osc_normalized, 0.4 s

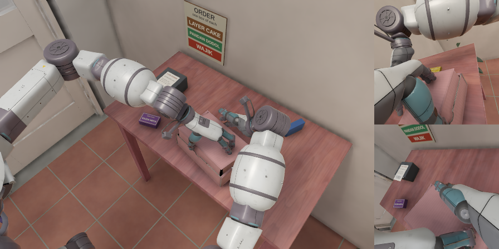R 793 -45 136, -73 42 -54, 68 46 -58, 34, tips 73 128 92, 37 177 119, 7 188 128. L 754 -74 119, 4 -5 -100, -69 72 -6, 118, tips 21 9 152, 30 -128 154, 5 -130 154. Base. Camera 417 -442 964, 33 49 -81, 78 -62 -6

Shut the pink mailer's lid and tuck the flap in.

[0.000, 0.000, 0.000, 0.000, 0.000, 0.000, 0.43, 0.000, 0.000, 0.000, 0.000, 0.000, 0.000, -0.005, 0.012, -0.006, -0.028, -0.024, -0.049, 0.203, 0.192, 0.068, -0.98, 0.015, 0.020, 0.003, -0.003, -0.013, -0.003, 0.000, 0.000, 0.000, 0.000, 0.000, 0.000]
